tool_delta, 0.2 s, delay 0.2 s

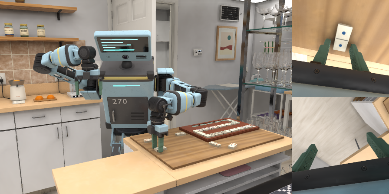R -299 207 1235, 0 100 0, 100 0 -2, 110. L 52 442 1056, 0 100 0, 49 0 -87, 43. Base. Camera 470, 0 18 98, 100 1 0

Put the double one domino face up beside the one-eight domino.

R500500500 L500500500500500500472 B500500500
